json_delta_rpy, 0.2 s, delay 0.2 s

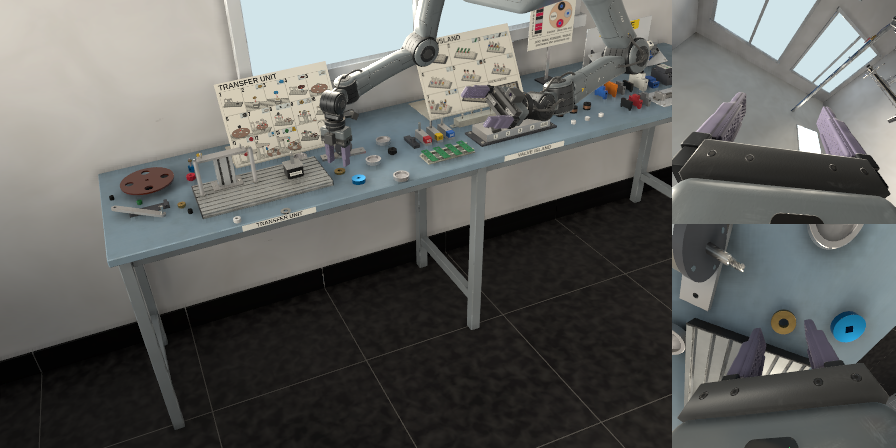R 432 -330 867, 0 0 -100, -34 94 0, 52. L 422 290 1241, 96 -6 28, 18 90 -40, 94. Base. Camera 1478 1294 1871, -44 -71 -55, -81 57 -9

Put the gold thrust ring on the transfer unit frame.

{"right": {"position": {"x": -0.3, "y": -0.1, "z": -13.2}}}
